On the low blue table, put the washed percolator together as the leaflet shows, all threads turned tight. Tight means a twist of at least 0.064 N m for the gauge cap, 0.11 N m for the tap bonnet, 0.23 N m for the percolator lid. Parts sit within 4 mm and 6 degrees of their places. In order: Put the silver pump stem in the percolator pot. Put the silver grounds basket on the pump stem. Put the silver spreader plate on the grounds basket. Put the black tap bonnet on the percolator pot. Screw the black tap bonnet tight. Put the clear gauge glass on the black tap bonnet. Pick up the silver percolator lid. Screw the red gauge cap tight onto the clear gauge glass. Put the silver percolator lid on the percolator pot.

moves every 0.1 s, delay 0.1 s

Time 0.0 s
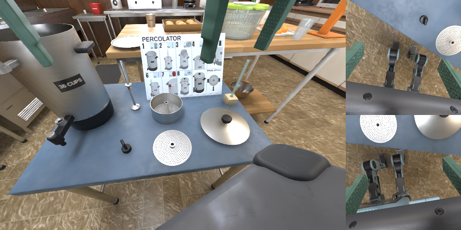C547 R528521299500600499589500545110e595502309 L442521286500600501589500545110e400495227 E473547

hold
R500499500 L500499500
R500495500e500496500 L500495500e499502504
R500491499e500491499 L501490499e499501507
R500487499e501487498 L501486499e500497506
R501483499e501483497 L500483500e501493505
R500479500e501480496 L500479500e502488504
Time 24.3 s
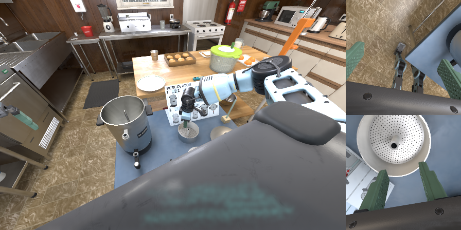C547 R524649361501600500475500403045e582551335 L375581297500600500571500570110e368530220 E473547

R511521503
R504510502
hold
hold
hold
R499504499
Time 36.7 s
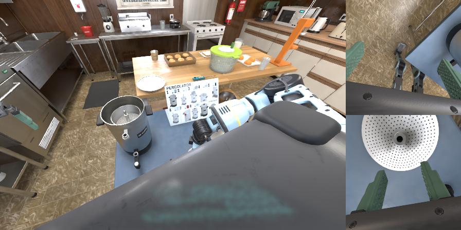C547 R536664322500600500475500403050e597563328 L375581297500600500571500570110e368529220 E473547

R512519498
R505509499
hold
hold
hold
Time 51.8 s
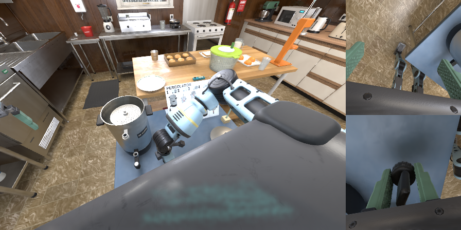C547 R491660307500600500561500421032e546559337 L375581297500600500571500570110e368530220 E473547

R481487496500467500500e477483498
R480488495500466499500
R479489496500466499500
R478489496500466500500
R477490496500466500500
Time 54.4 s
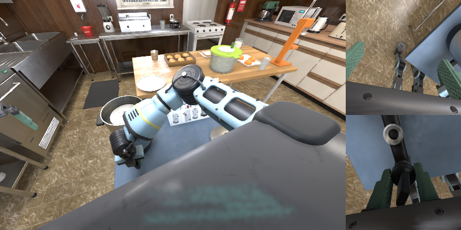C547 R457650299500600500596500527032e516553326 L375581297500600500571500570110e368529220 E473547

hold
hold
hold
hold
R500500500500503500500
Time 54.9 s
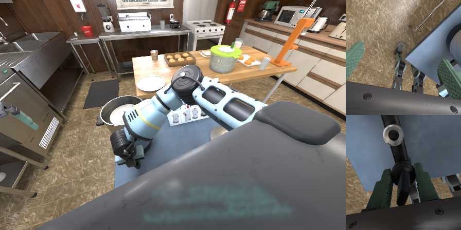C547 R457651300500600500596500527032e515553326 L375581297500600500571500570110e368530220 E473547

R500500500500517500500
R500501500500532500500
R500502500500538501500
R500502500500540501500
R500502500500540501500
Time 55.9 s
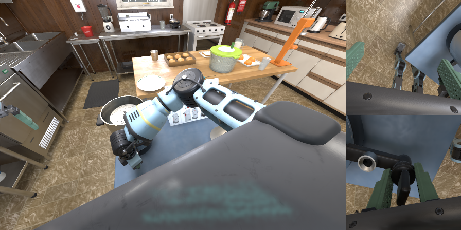C547 R457651300501600500559499419032e517556327 L375581297500600500571500570110e368530220 E473547

R500501500500540501500
R500501500500540501500
R500501500500540501500
R500502500500540501500
R500502500500530501500
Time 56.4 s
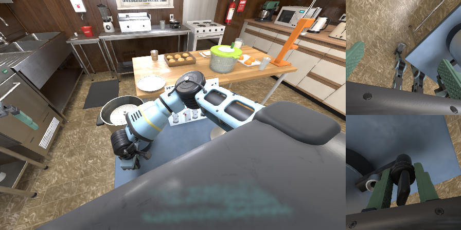C547 R457651300500600499494499400032e518558327 L375581297500600500571500570110e368530220 E473547

R500502500500513500500
R500502500500503500500
hold
R500500500
hold
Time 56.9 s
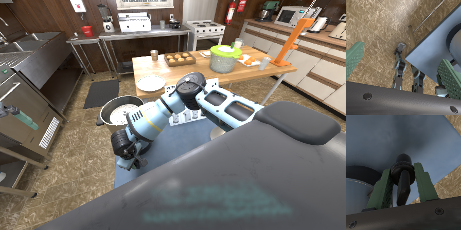C547 R457651300500600499467499405032e519559328 L375581297500600500571500570110e368530220 E473547

hold
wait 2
R500501500500500500510
R500501500500496500500
R500501500500477500500
R500501500501458499500
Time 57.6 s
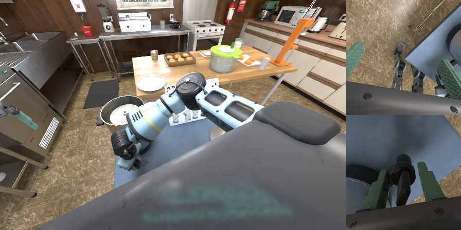C547 R457651300500600499482499402042e519559328 L375581297500600500571500570110e368530220 E473547

R500500500501449499500
R500500500500447499500
R500500500500447499500
R500500500500448499500
R500500500500448499500e497494499
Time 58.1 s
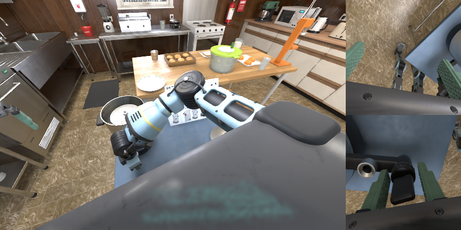C547 R457652300500600500564500423042e518558327 L375581297500600500571500570110e368530220 E473547

R500500500500447499500
R500500500500447499500
R500500500500448499500
R500500500500448499500
R500500500500447499500
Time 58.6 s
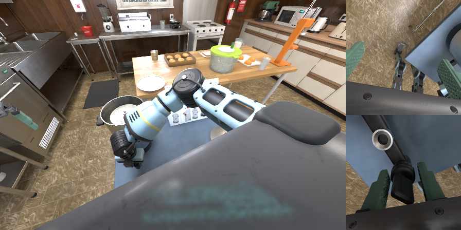C547 R457651300501600500599499511042e516556327 L375581297500600500571500570110e368530220 E473547

R500500500500447499500e498495499
R500500500500448499500
R499500500500448499500
R500500500500447499500
R500500500500447499500
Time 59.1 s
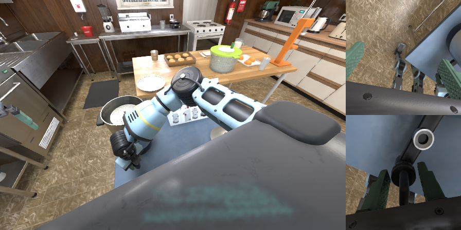C547 R457652300500600500536499593042e515554326 L375581297500600500571500570110e368530220 E473547

R500500500500451499485
R500500500500470500500
R500500500500493500500
R500500500500521500500e499498499
R500500500500542501492
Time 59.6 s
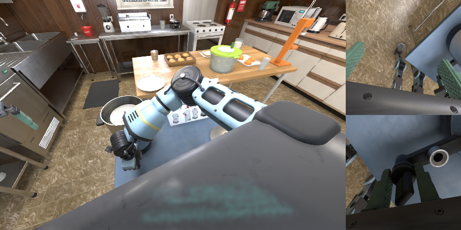C547 R457652300500600500496500600033e515554326 L375581297500600500571500570110e368530220 E473547

R500500500500551501500
R500500500500553501500
R500500500500553501500
R500500500499552501500e501501501
R500500500499552501500
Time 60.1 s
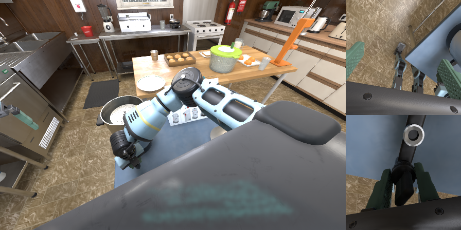C547 R457652300501600500579499561033e516555326 L375581297500600500571500570110e368530220 E473547

R500499500500553501500
R500499500500553502500
R500499500500553502500
R500499500500553501500
R500499500500552501500e502501501
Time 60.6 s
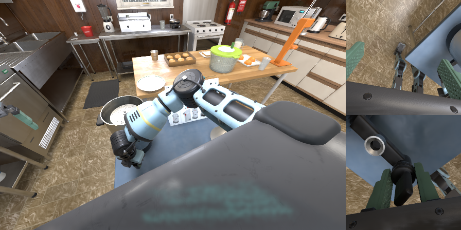C547 R457652300501600500591499458033e517557327 L375581297500600500571500570110e368529220 E473547

R500499500500552501500
R500499500500553501500
R500499500501553502500
R500499500501552502500
R500499500500552501500e502502501
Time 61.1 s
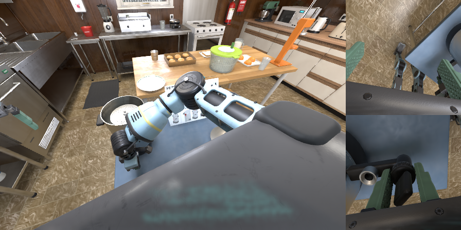C547 R457652300500600500524500403033e518558327 L375581297500600500571500570110e368529220 E473547

R500499500500549501500
R500499500500531500500
R500499500500511500500
hold
hold
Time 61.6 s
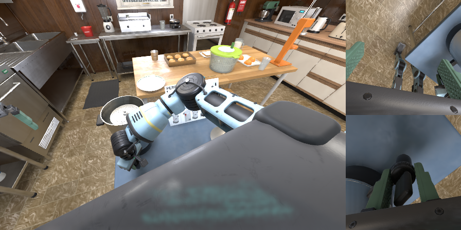C547 R457652299500600500468500405033e519560327 L375581297500600500571500570110e368529220 E473547

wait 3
R500498500
hold
hold
R500498500500500500510
R500498500500496500509
R501498500500477500500
R501501499500458499500
R500501500500449499500
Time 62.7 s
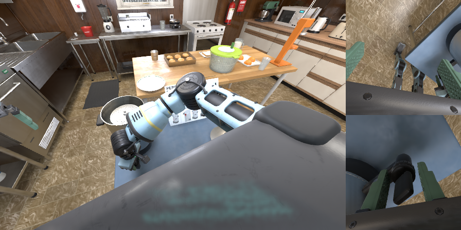C547 R457651300500600500491500400042e519559328 L375581297500600500571500570110e368529220 E473547

R500500500500447499500e496493499
R500499500500447500500
R500500500500447500500
R500500500500447499500
R500500500501447499500
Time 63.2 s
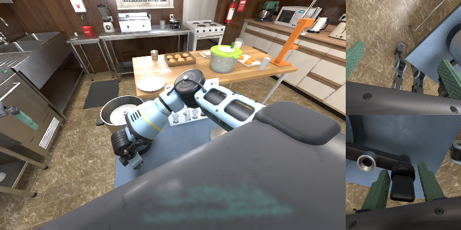C547 R457651299500600499584500446042e517557327 L375581297500600500571500570110e368530220 E473547

R500500500501447499500
R500500500500447499500
R500500500500447499500
R500500500500447499500e497494499
R500500500500447499500
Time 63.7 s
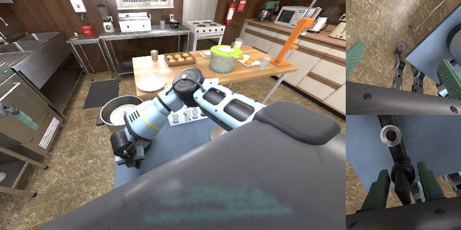C547 R457651299500600500595500533042e516556327 L375581297500600500571500570110e368530220 E473547

R499499500500447499500
R500499500500447499500
R500500500500447499500
R500500500500447499500
R500500500500451500485
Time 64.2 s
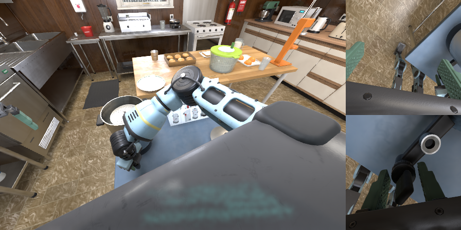C547 R457651299501600500524500597042e515554326 L375581297500600500571500570110e368529220 E473547

R500500500500470500500
R500500500500493500500
R500500500500520500500e498498499
R500500500500542500500
R500500500500552501494
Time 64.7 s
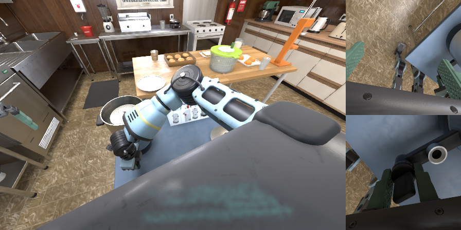C547 R457651299500600500509500600032e515553326 L375581297500600500571500570110e368530220 E473547

R500500500500554501500
R500500500500553501500
R500500500500553501500e501501500
R500500500500553501500
R500500500499553501500
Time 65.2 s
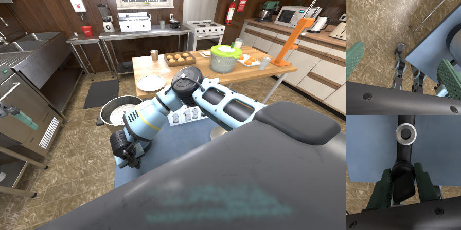C547 R457651300501600500593499537031e516555326 L375581297500600500571500570110e368529220 E473547

R500500500499553502500
R500500500500553502500
R500500500500553502500e502500501
R500500500500553502500
R500500500500553501500
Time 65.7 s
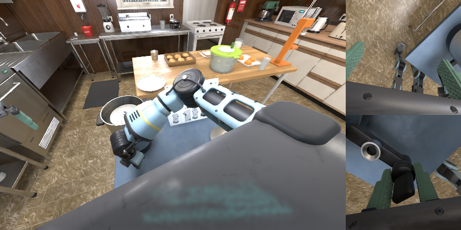C547 R457651300501600499587499450032e517556327 L375581297500600500571500570110e368530220 E473547

R500500500500553501500
R500500500500553501500
R500500500501553501500
R500500500501553501500e502501501
R500500500500550501500
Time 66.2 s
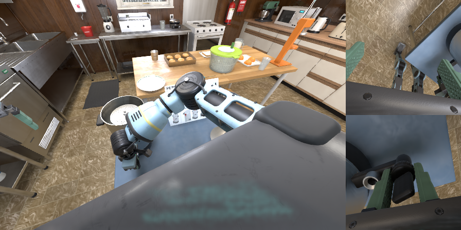C547 R457651300500600499495499400032e518559327 L375581297500600500571500570110e368530220 E473547

R500500500500531501500
R500500500501511500500
hold
R500500500500500500500
R500500500500500500510
hold
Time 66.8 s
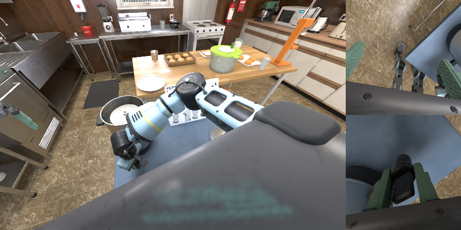C547 R457651300500600499468499405031e519559327 L375581297500600500571500570110e368529220 E473547

R500500500500496500500
R500500500500477500500
R501500500501457499500
R500499500501448499500
R499499500500447499500
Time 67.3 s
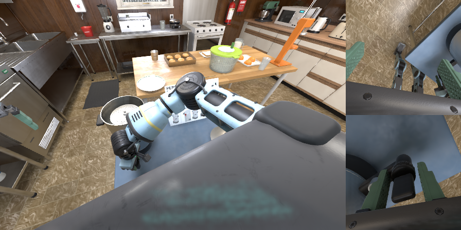C547 R457651300500600500501500400041e518559327 L375581297500600500571500570110e368530220 E473547

R500500500500446499500e497494499
R500500500500446499500
R500500500500447499500
R500500500500447499500
R500500500500446499500
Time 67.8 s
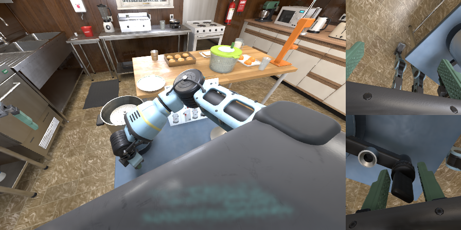C547 R457651300500600500585500447041e517556327 L375581297500600500571500570110e368530220 E473547

R500500500500446499500
R500500500500447499500e498494499
R500500500500446499500
R500500500500446499500
R500500500500447499500
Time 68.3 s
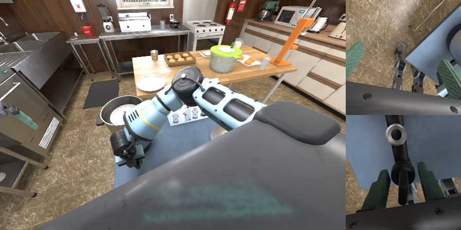C547 R457651300500600500590499544041e516554326 L375581297500600500571500570110e368529220 E473547

R500500500500447499500
R500500500500446499500
R500500500500446499500
R500500500500450499485e498495499
R500500500500469500500
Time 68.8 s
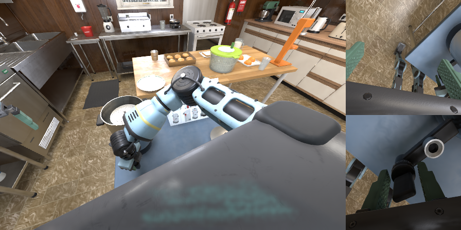C547 R457651300500600500501500600040e515553326 L375581297500600500571500570110e368530220 E473547

R500499500500493500500
R500499500500521500500
R500499500500543501492
R500499500500552501500
R500499500500554501500
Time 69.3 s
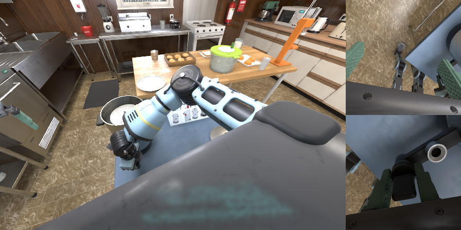C547 R457651300500600500515500599033e515553326 L375581297500600500571500570110e368530220 E473547

R500499500500554501500e501500500
R500499500500554501500
R500499500499554501500
R500499500499554502500
R500499500500553501500e502501502
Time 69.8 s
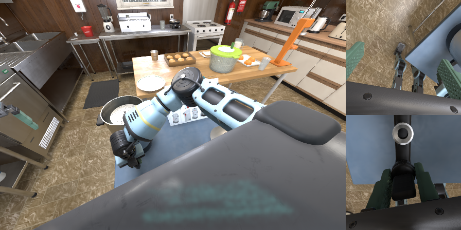C547 R457652300501600500592499539033e516555326 L375581297500600500571500570110e368529220 E473547

R500499500500553501500
R500499500500554501500
R500499500500554501500
R500499500500554501500e502501501
R501499500500554502500
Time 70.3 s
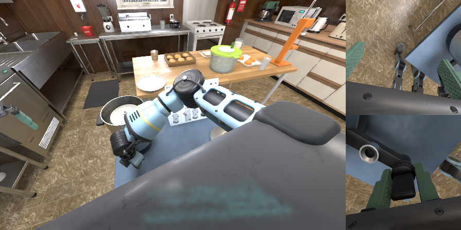C547 R457651299501600499576499435033e517557327 L375581297500600500571500570110e368529220 E473547

R501499500501553501500
R501499500500553501500
R501499500500554501500
R501499500500551500500e501501500
R500499500500531500500
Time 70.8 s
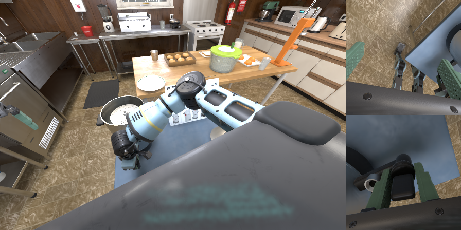C547 R457651299499600499496499400033e519559327 L375581297500600500571500570110e368529220 E473547

R500499500500511500500
hold
hold
R501499500500499500510
R501499500500495500509
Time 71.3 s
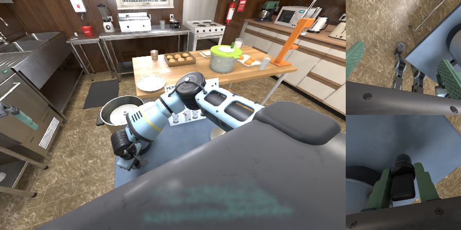C547 R457651300500600499468499405033e519559327 L375581297500600500571500570110e368530220 E473547

R500499500500477500500
R500500499500457499500
R500500500501447499500
R500500500501445499500
R500500499500445499500
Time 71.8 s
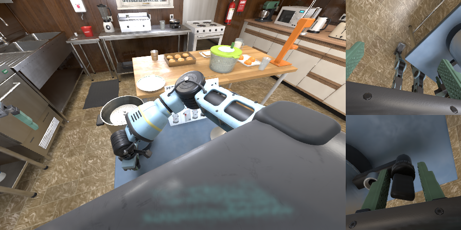C547 R457651300500600500532500405042e518557327 L375581297500600500571500570110e368530220 E473547

R500500500500445499500
R500500501500445499500e497494499
R500500500500445499500
R500500500500446499500
R500500500500445499500
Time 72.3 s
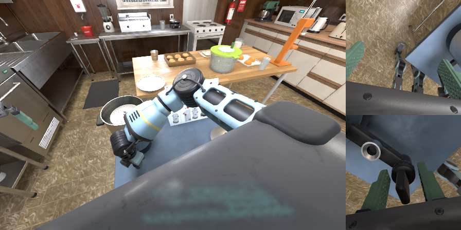C547 R457651300500600500598500479042e516555327 L375581297500600500571500570110e368530220 E473547

R500500500500445499500
R500500500500445499500
R500500500500445499500
R500500500500445499500e497495499
R500500500500445499500
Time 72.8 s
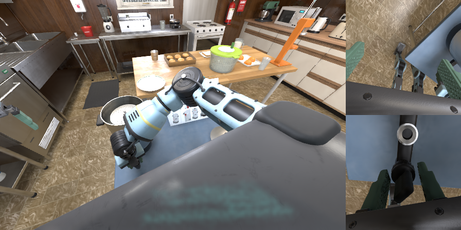C547 R457651300501600500568500573042e515554326 L375581297500600500571500570110e368530220 E473547

R499499500500445499500
R500499500500446499500
R500500500500449500485
R500500500500469500500
R500500500500493500500
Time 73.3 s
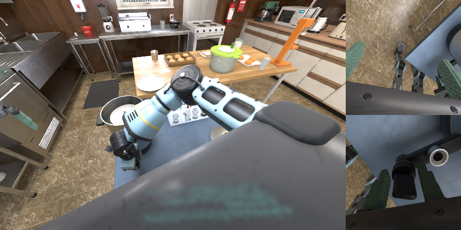C547 R457651299500600500479500598032e515553326 L375581297500600500571500570110e368530220 E473547

R500500500500521500500e499498499
R500500500500544500500
R500500500500553501493
R500500500500555501504
R500500500500555501500
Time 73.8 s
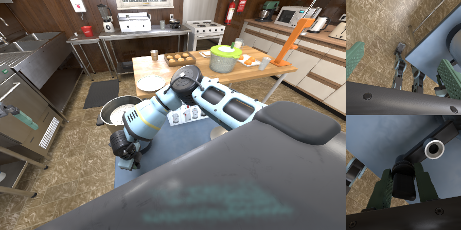C547 R457651300500600500538500592032e515554326 L375581297500600500571500570110e368530220 E473547

R500500500500555501500e501501500
R500500499500555501500
R500500499500555501500
R500500499499554502500
R500500499499554502500e503502502
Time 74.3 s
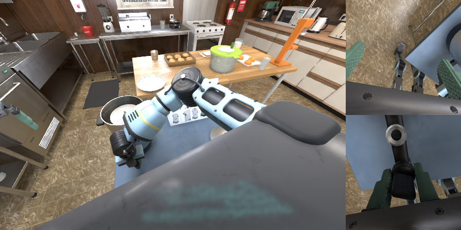C547 R457651300501600500597499524032e516555326 L375581297500600500571500570110e368530220 E473547

R500500499500555502500
R500500499500555501500
R500499499500555502500
R500499499500555502500
R500499499500555502500e502502501
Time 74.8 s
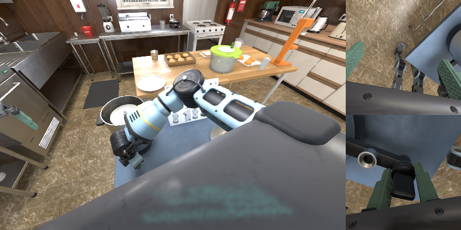C547 R457651300501600500571499429032e517557327 L375581297500600500571500570110e368530220 E473547

R500499500500555502500
R500499500500555501500
R500499500500552501500
R500500500500533501500
R500500500500513500490
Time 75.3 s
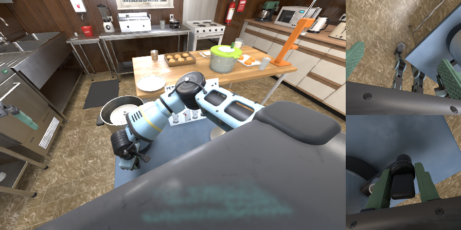C547 R457651300500600500479500402034e519559327 L375581297500600500571500570110e368529220 E473547

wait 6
R500501500
hold
hold
R501501500500500500510
R501501500500496500509
R500501500500478500500e497496499
